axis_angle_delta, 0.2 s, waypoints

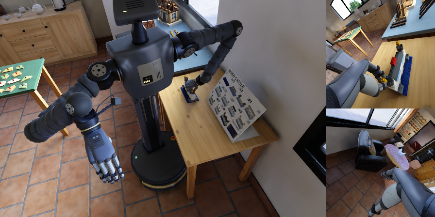R 470 -318 501, 0 0 -100, 100 0 0, 96, tips 15 -12 123, 21 106 124, 4 106 125, -13 107 122, -28 104 102. L -19 349 122, -9 11 -99, 87 50 -2, 6, tips 17 -33 124, 25 -56 126, 7 -52 125, -10 -43 56, -22 -42 51. Base. Camera 840 -278 1075, -63 28 -73, 48 87 -8

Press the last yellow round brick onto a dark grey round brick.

right position: -0.1 0.1 0.0
left position: -0.1 0.1 -0.2; rotation: 0.92 0.32 0.20 0.1; gripper: 0.0; thumb: 0.1 -2.5 -1.0; index: -0.4 1.4 -0.6; middle: -0.2 1.1 -0.7; ring: 0.1 0.1 0.0; little: 0.1 0.1 0.1
base: 0.0 0.0 0.0
